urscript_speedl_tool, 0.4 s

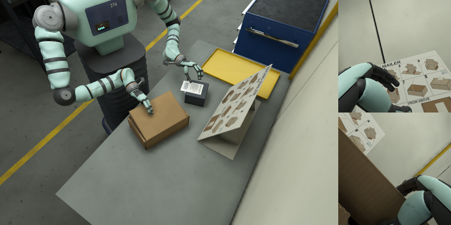R -99 842 610, 31 83 -47, 47 -56 -68, 55, tips 13 9 105, 17 74 105, 4 78 105. L 135 782 765, 31 57 -76, -75 64 17, 40, tips 13 -13 104, 18 -65 106, 3 -66 105. Base. Camera 1773, 0 81 58, 100 -1 0

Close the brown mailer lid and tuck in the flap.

speedl(in_tool([0.003, -0.016, -0.018, 0.48, -0.01, 0.02]), a=5) # right
rq_move(82) # right
set_thumb([-0.001, -0.015, 0.000]) # right
set_index([0.001, 0.018, 0.000]) # right
set_middle([0.000, 0.003, 0.000]) # right
speedl(in_tool([0.000, 0.000, 0.000, 0.00, 0.00, 0.00]), a=5) # left
rq_move(130) # left
set_thumb([0.000, 0.000, 0.000]) # left
set_index([0.000, 0.000, 0.000]) # left
set_middle([0.000, 0.000, 0.000]) # left
set_base([0.000, 0.000, 0.000])
